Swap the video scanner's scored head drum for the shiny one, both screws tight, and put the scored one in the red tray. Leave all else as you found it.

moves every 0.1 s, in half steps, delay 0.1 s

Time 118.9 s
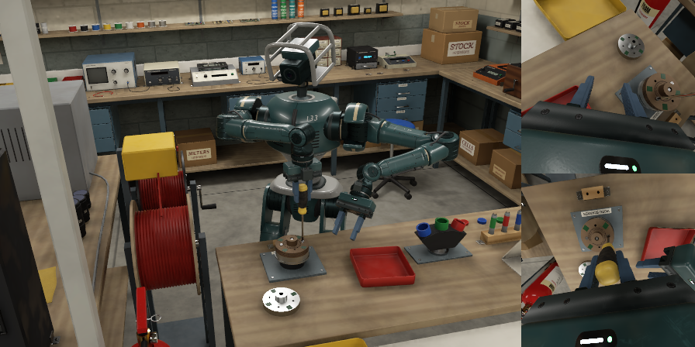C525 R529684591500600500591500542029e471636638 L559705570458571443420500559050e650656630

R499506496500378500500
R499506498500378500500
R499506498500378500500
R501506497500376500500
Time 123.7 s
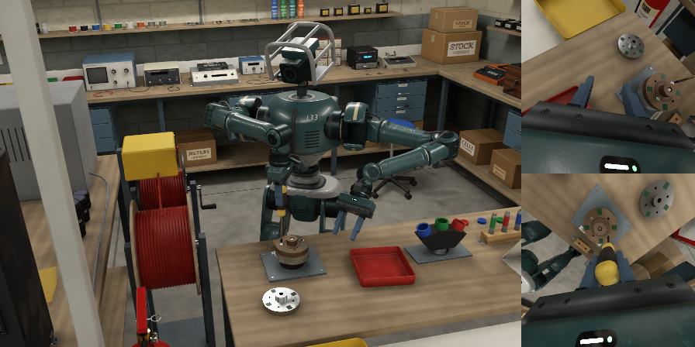C525 R512683587500600500464500407029e461628642 L559705570458571443420500559050e650655630

R500518500500492500500
R498512501500452500500
R498506501500410500500
R498506501500386500500
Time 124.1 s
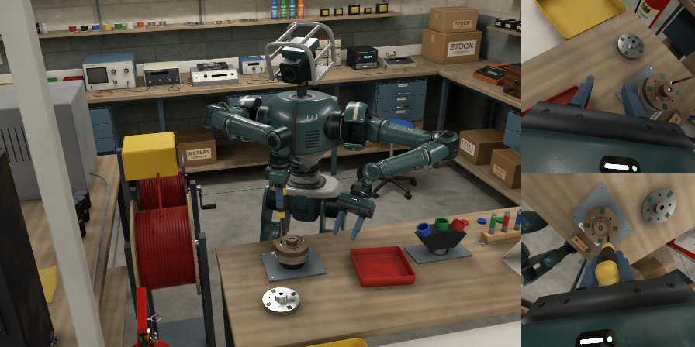C525 R512684587500600500486500401029e460630642 L559704570458571443420500559050e650655630

R498506501500382500500
R498504501498382501500
R498504501498380501500
R497504499500380500500
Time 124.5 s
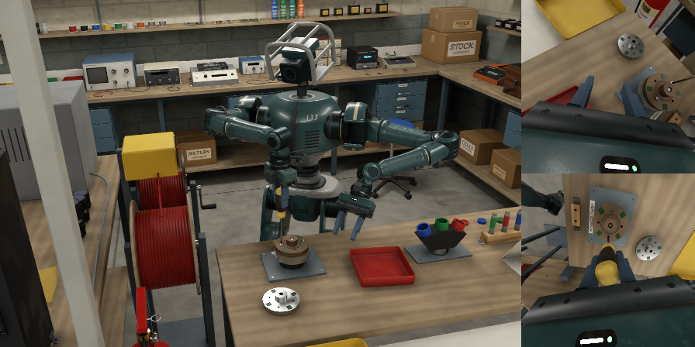C525 R512685588500600500565500424029e459633641 L559705570458571443420500559050e650655630

R497504499500382500500
R497504499498382501500
R497504499497382499500
R497504497499380498500
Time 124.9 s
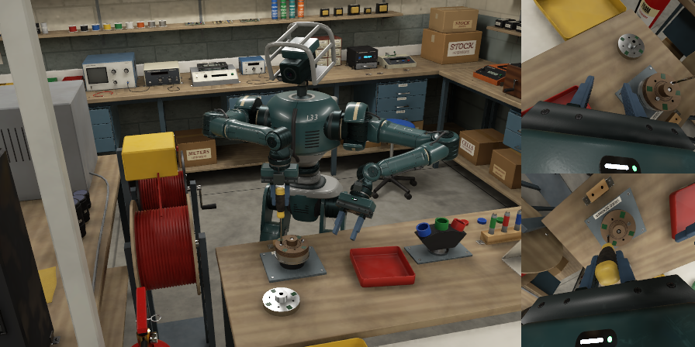C525 R511685588500600500600500499029e459635641 L559705570458571443420500559050e650655630

R497504497500380500500
R499504498498380501500
R499504498498382501500
R499504496499382498500
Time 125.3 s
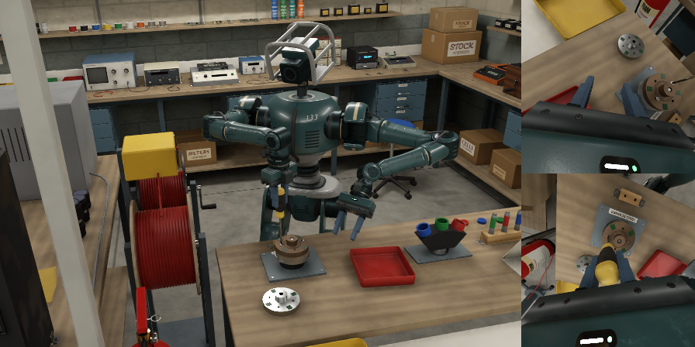C525 R511685587500600500565500576029e458637640 L559705570458571443420500559050e650655630

R500504496499382498500
R501504497500382500500
R503504497498380501500
R501506497499380498500
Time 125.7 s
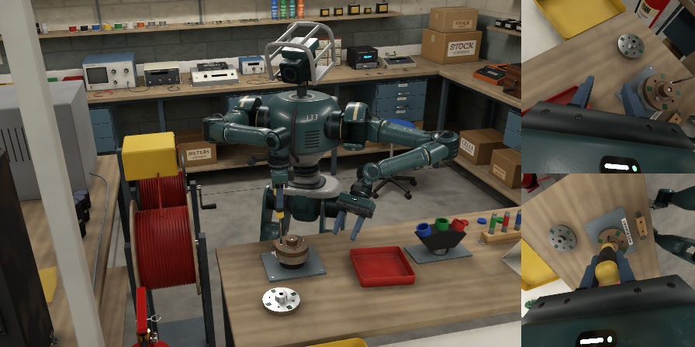C525 R511684587500600500486500599029e459639640 L559705570458571443420500559050e650655630

R501506497499380498500
R502506499500382500500
R504506499500382500500
R504506499500380500500
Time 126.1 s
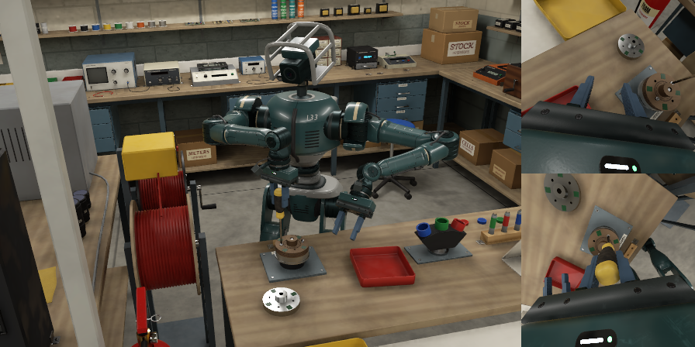C525 R511684587500600500416500554029e459640639 L559705570458571443420500559050e650655630

R502506499500380500500
R503506501500382500500
R503506501500390500500
R500506500500428500500
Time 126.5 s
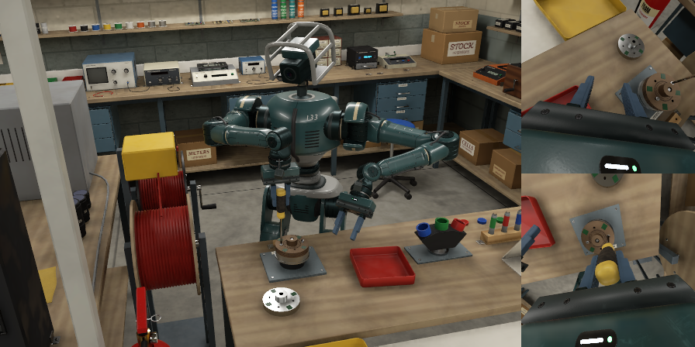C525 R512684587500600500404500472029e459641639 L559705570458571443420500559050e650655630

R500506500
R500506500500494500500
hold
R500504500502502499500
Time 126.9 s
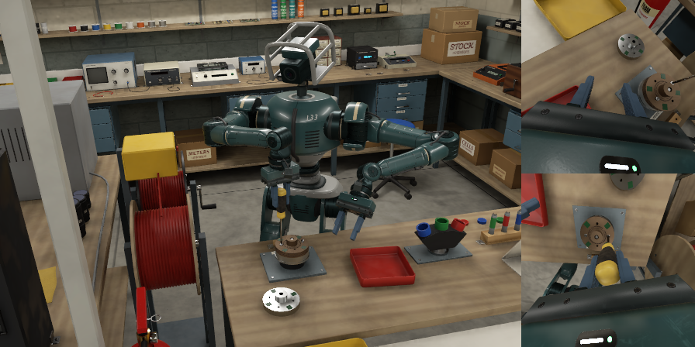C525 R512684587500600499412500452029e459642639 L559705570458571443420500559050e650655630

R499496498502514499500
R500488500500534500500
R498486501500570500500
R498492501500600500500
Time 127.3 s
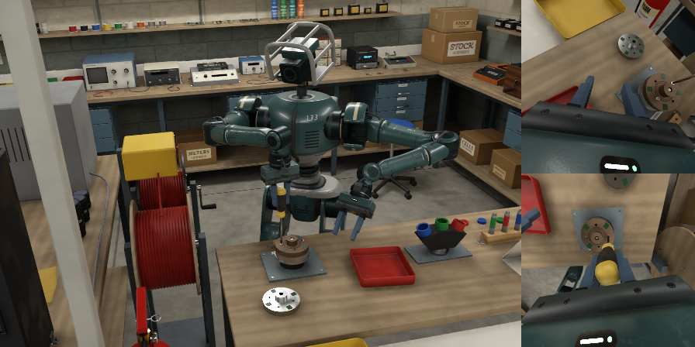C525 R512683586500600500405500469029e459641639 L559705570458571443420500559050e650656630

R497498499500614500500
R497500499500618500500e499486503
R498500501500620500500
R499498503500618500500
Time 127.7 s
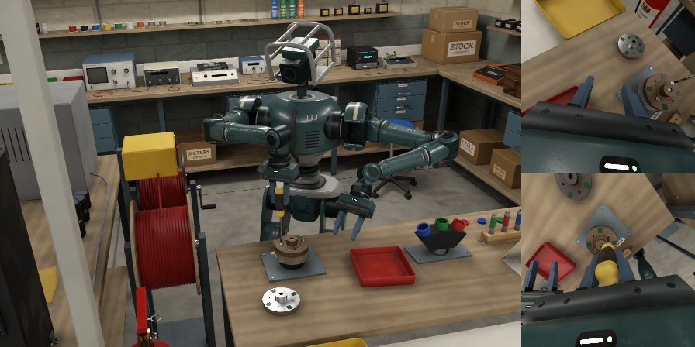C525 R511683586500600500413500550029e459639640 L559705570458571443420500559050e650655630

R499500503502618499500
R498500501502618499500
R498500501500618500500
R501498502500618500500
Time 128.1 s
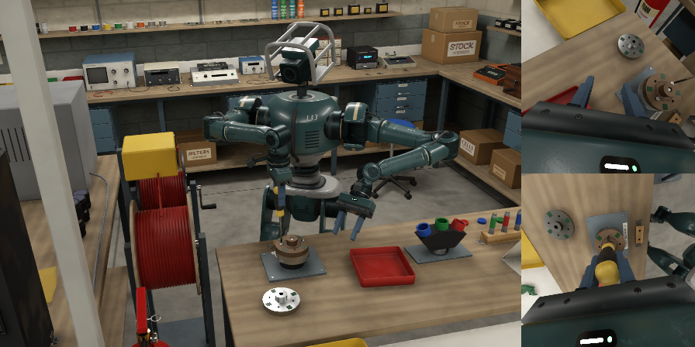C525 R511683587500600500482500598029e459638640 L559705570458571443420500559050e650656630

R501498504500618500500
R501500502500620500500
R501500502500620500500
R501500502500618500500
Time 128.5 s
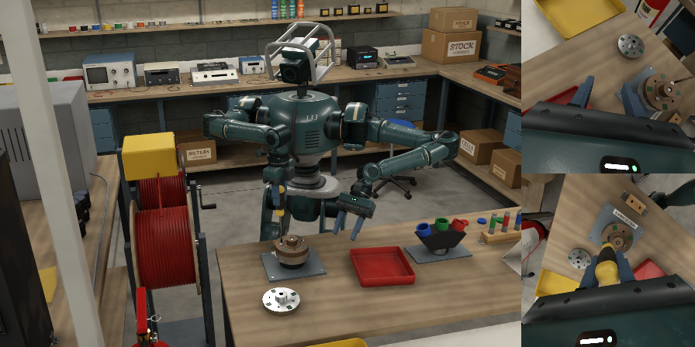C525 R511683587500600500563500577029e458636640 L559705570458571443420500559050e650655630

R503498501500618500500
R503498501500618500500
R503500501500620500500
R502500499502618499500
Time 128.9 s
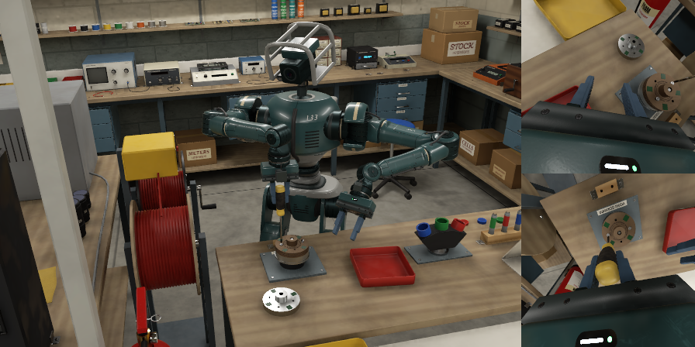C525 R511682588500600499600500502029e458634641 L559705570458571443420500559050e650656630

R502500499502618499500
R502498499500616500500
R502500499500606500500
R502504499500588500500
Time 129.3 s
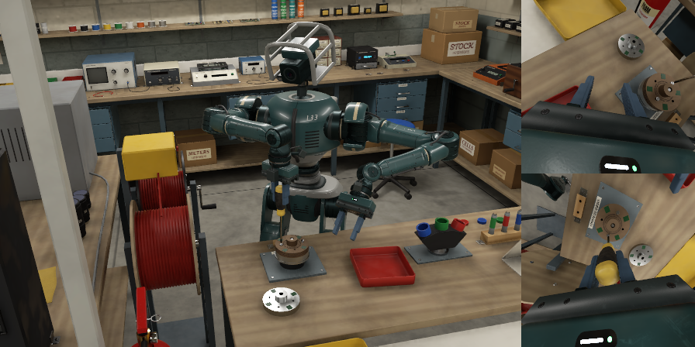C525 R512683587500600500567500426029e459632641 L559705570458571443420500559050e650656630

R502512499502556499500
R500516500500518500500
R500512500500460500500e500500500
R498506501500410500500e497506499
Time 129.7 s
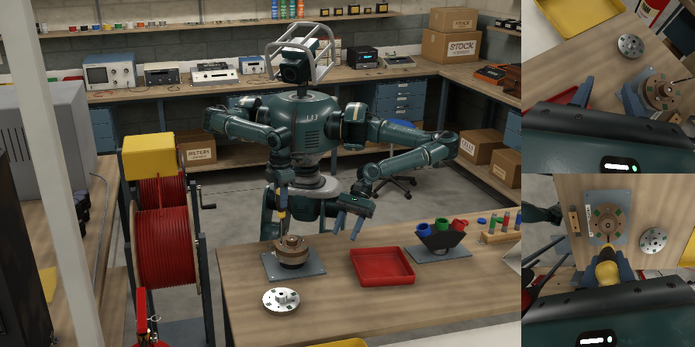C525 R512684587500600500543500410029e460632641 L559705570458571443420500559050e650656630

R498506501500384500500
R497506499500378500500
R497506499500378500500
R497506499500378500500
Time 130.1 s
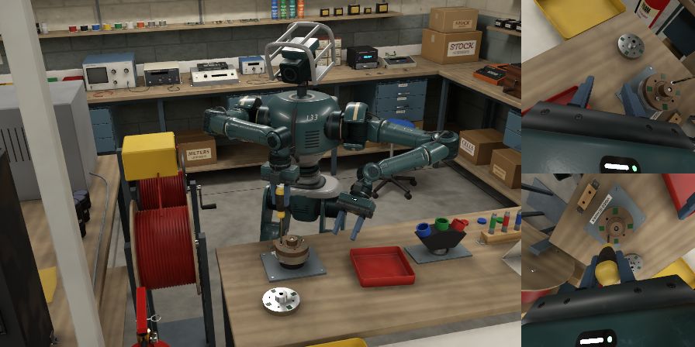C525 R512684588500600501595500469029e459633641 L559705570458571443420500559050e650655630

R497506499497378499500
R497506499499378498500
R497506497499378498500
R499506496500376500500
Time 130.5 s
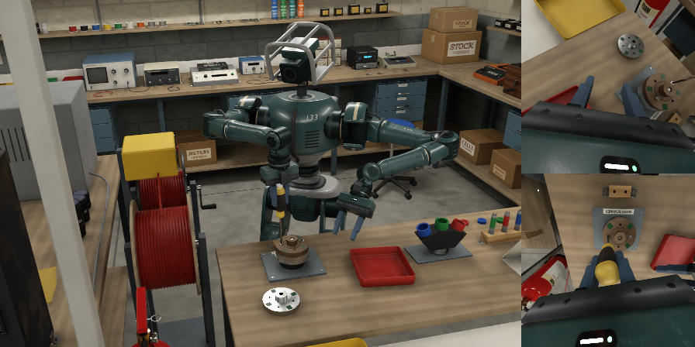C525 R511684588500600500584500554029e459636641 L559705570458571443420500559050e650656630

R499506496500378500500
R499506496499378498500
R499506496499378498500
R501506497499378498500
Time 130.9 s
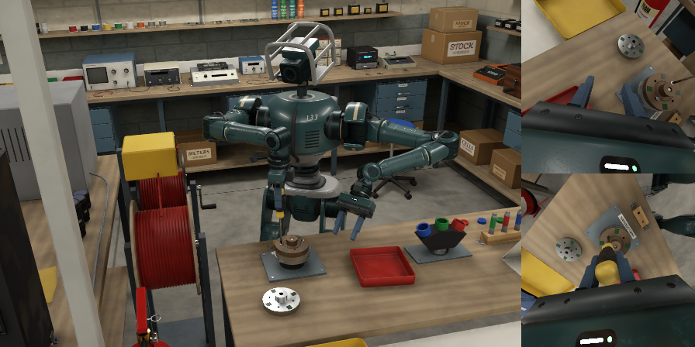C525 R511684587500600500512500599029e459638640 L559705570458571443420500559050e650655630

R501506497499378498500
R501506497499376498500
R502506499500376500500
R504506499500378500500
